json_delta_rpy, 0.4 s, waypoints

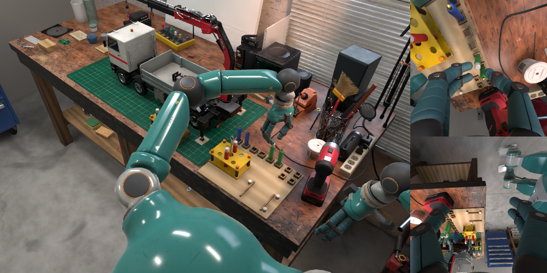R 360 -191 989, 4 33 -94, -99 12 0, 110, tips 0 -64 146, 12 63 147, -12 63 147. L 593 86 948, 0 1 -100, 84 -55 -1, 20, tips 0 19 146, 12 -19 147, -12 -18 146. Base. Camera -227 -184 1735, 60 41 -69, 57 -82 0

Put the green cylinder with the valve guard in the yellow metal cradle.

{"right": {"position": {"x": 0.2, "y": -0.1, "z": 0.1}, "thumb": {"thumb_x": 0.0, "thumb_y": -0.2, "thumb_z": -0.1}, "index": {"index_x": 0.0, "index_y": -0.4, "index_z": 0.4}, "middle": {"middle_x": 0.0, "middle_y": -0.4, "middle_z": 0.4}}, "left": {"position": {"x": 1.2, "y": -1.0, "z": -42.6}, "thumb": {"thumb_x": 0.0, "thumb_y": 0.5, "thumb_z": -0.1}, "index": {"index_x": 0.0, "index_y": -0.5, "index_z": 0.4}, "middle": {"middle_x": 0.0, "middle_y": -0.1, "middle_z": 0.0}}}
